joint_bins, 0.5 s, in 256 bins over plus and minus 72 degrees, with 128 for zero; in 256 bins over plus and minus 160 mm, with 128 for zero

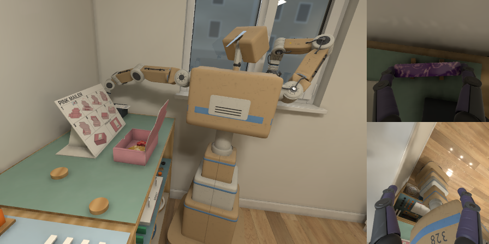R joints 152 29 -112 118 -72 52 -43, 292 -205 298, -3 3 -100, -76 -65 0, 126, tips 0 -75 146, 0 74 147. L joints -13 95 -50 33 -38 28 -98, 21 907 43, -16 40 -90, 93 38 0, 126, tips 0 76 145, 0 -77 145. Torso joints 480. Base. Camera -1019 -20 530, 90 24 -37, 29 -95 8

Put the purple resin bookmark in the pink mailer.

128 128 128 128 128 128 128 255 128 128 128 128 128 128 162 142 107 148 117 118 125 245 128 128 128 128 128 128 129 128 128 128
